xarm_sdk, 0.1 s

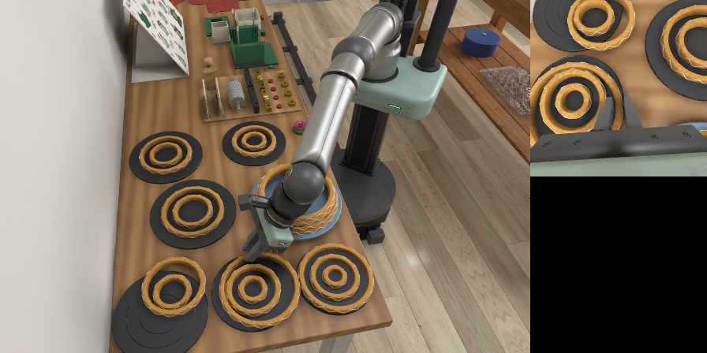R 845 -4 848, 36 -35 -86, -70 -71 0, 17. Camera 1236 255 1621, -58 -33 -75, -49 87 0
arm.set_servo_cartesian([844.8, -3.9, 848.4, -180.0, -30.2, -44.4])
arm.set_gripper_position(129)

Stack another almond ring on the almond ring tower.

arm.set_servo_cartesian([844.4, -3.0, 841.4, -180.0, -30.1, -44.4])
